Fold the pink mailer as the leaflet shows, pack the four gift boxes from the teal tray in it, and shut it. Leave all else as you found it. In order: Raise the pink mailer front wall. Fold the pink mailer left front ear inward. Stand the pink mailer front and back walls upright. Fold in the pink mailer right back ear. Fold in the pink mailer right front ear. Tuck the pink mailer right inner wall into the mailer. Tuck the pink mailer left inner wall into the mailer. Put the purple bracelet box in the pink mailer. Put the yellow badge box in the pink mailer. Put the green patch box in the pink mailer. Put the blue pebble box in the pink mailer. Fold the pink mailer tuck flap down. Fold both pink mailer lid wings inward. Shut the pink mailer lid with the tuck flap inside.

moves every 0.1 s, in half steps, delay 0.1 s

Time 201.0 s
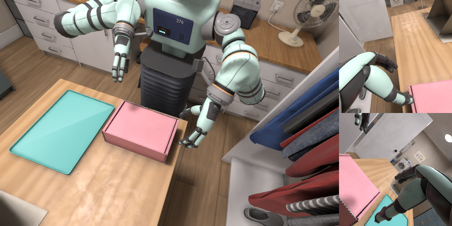C553 R480596357497591459492459409080t513493604i518585606m504585605e418595418 L527593310452586515498482598064t513499604i518423606m504423605e594600359

hold
hold
L500494504
hold
hold
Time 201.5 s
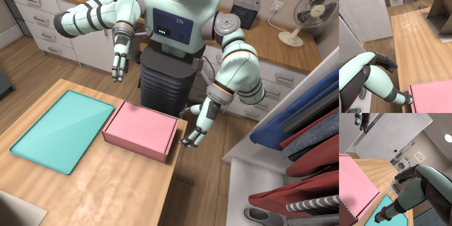C553 R480596357497591459492459409080t513493604i518585606m504585605e418595418 L527593310452586515498481598064t513499604i518423606m504423605e594600359

hold
hold
hold
hold
hold
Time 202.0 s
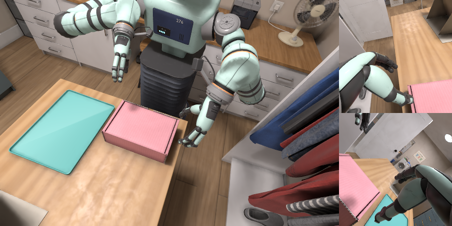C553 R480596357497591459492459409080t513493604i518585606m504585605e418595418 L527593310452586515498481598064t513499604i518423606m504423605e594600359

hold
hold
